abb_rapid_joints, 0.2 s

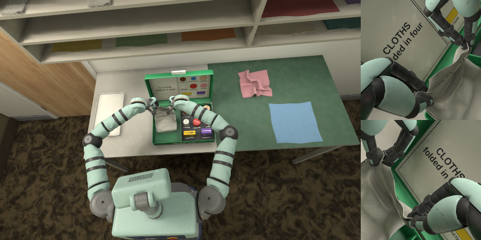R joints 94 46 -72 81 93 -68 61, 644 -58 156, -7 11 -99, 94 34 -3, 0, tips 13 34 105, 18 39 105, 7 43 105. L joints 94 43 -70 80 92 -70 63, 644 45 157, -7 -11 -99, -94 33 3, 0, tips 15 -37 103, 17 -48 105, 3 -41 102. Torso joints 183. Base. Camera 96 -163 1209, 40 5 -92, -3 -100 -7
T_ROB_R: MoveAbsJ [94.4,45.7,-71.8,80.8,93.0,-67.8,61.4], vmax, fine, tool0;
T_ROB_R: g_MoveTo 0.0;
T_ROB_R: Set_thumb [12.9,34.5,105.1];
T_ROB_R: Set_index [18.4,39.3,104.6];
T_ROB_R: Set_middle [6.6,42.8,105.2];
T_ROB_L: MoveAbsJ [94.2,43.4,-70.2,79.9,91.6,-70.1,63.2], vmax, fine, tool0;
T_ROB_L: g_MoveTo 0.0;
T_ROB_L: Set_thumb [14.5,-36.6,102.7];
T_ROB_L: Set_index [17.2,-47.9,105.4];
T_ROB_L: Set_middle [3.4,-41.4,101.5];
Set_torso [182.5];
Set_base [0.0,0.0,0.0];

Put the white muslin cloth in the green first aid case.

T_ROB_R: MoveAbsJ [94.0,43.2,-71.7,75.4,95.0,-68.1,57.3], vmax, fine, tool0;
T_ROB_R: Set_thumb [16.4,65.5,88.5];
T_ROB_R: Set_index [14.9,21.3,94.5];
T_ROB_R: Set_middle [4.4,32.7,99.7];
T_ROB_L: MoveAbsJ [93.7,40.7,-70.0,74.1,93.7,-70.0,59.0], vmax, fine, tool0;
T_ROB_L: Set_thumb [16.2,-59.0,90.5];
T_ROB_L: Set_index [16.2,-28.7,96.5];
T_ROB_L: Set_middle [3.7,-38.9,100.2];
